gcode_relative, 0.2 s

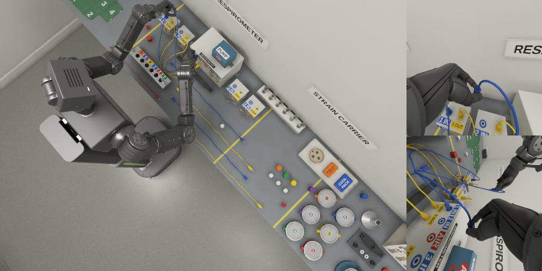R 591 16 232, 70 -10 -71, 18 98 4, 3, tips 13 29 105, 14 50 106, 6 38 53, -8 37 47, -18 35 43. L 667 259 277, 47 -47 -75, -81 -57 -15, 4, tips 13 -28 104, 13 -51 106, 5 -37 56, -9 -35 50, -18 -34 45. Base. Camera 219 -454 1428, 9 10 -99, 73 -68 0

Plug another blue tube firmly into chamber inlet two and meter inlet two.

T1 G91 G1 X-7.0 Y5.7 Z-43.4 A-0.6 B-0.1 C3.8 S0.0
T2 G91 G1 X3.9 Y-6.4 Z-33.5 A-6.1 B0.4 C1.4 S0.0
